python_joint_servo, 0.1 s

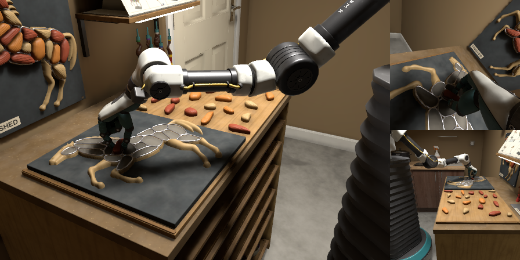R joints 34 17 60 2 -59 20, 604 -424 51, 0 0 -100, 90 -44 0, 5, tips 16 33 124, 16 62 125, 6 45 63, -10 42 56, -22 42 51. Torso joints 443. Base. Camera 684 309 471, -32 -82 -47, -93 37 -1
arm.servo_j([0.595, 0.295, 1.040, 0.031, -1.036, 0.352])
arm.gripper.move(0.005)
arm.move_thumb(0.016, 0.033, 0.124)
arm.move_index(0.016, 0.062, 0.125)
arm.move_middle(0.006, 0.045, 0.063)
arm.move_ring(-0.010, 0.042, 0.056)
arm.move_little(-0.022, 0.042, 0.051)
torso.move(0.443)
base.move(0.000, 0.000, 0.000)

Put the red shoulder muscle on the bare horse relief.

arm.servo_j([0.597, 0.294, 1.034, 0.030, -1.032, 0.352])
arm.move_thumb(0.016, 0.032, 0.124)
arm.move_index(0.016, 0.063, 0.125)
arm.move_ring(-0.010, 0.042, 0.057)
arm.move_little(-0.021, 0.041, 0.051)
